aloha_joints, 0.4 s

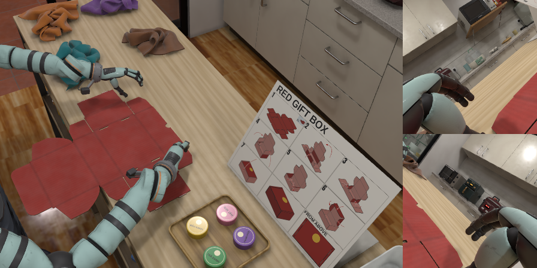R joints 42 36 -20 79 79 -41 -4, 659 -173 897, 35 40 -85, 77 40 50, 55, tips 10 5 104, 18 72 105, 4 72 105. L joints 52 49 -50 85 24 -27 69, 671 175 891, 47 -31 -83, -83 16 -53, 53, tips 12 -6 105, 18 -72 105, 4 -72 105. Torso joints 235. Base. Camera 306 -921 1897, 34 59 -74, 87 -50 0
[0.904, 0.855, -0.869, 1.480, 0.418, -0.472, 1.205, 0.66, 0.012, -0.006, 0.105, 0.018, -0.072, 0.105, 0.004, -0.072, 0.105, 0.737, 0.632, -0.356, 1.386, 1.373, -0.724, -0.067, 0.68, 0.010, 0.005, 0.104, 0.018, 0.072, 0.105, 0.004, 0.072, 0.105, 0.235, 0.000, 0.000, 0.000]

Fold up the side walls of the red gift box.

[0.933, 0.860, -0.882, 1.499, 0.465, -0.527, 1.215, 0.68, 0.013, -0.005, 0.104, 0.018, -0.073, 0.105, 0.004, -0.073, 0.105, 0.641, 0.755, -0.419, 1.709, 1.372, -0.908, 0.142, 0.66, 0.013, 0.007, 0.104, 0.018, 0.072, 0.106, 0.004, 0.072, 0.105, 0.235, 0.000, 0.000, 0.000]
